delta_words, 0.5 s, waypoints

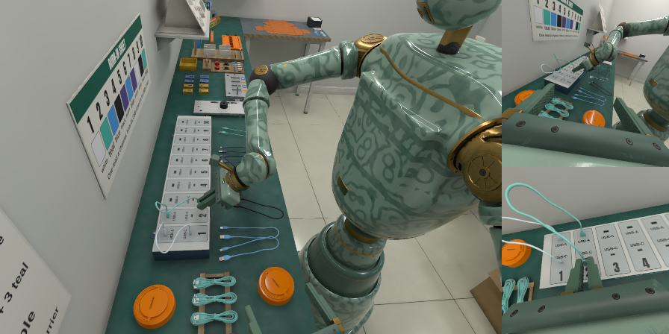R -88 611 517, -71 70 -6, -13 -5 99, 9. L 96 490 199, -36 21 91, 93 1 37, 110. Base. Camera 717, 6 66 75, 100 -9 0

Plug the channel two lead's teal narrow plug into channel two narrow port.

R left 24 down 22 near 2 tipnear 3 cw 2 tipleft 4 close 8 L right 0 B500500500
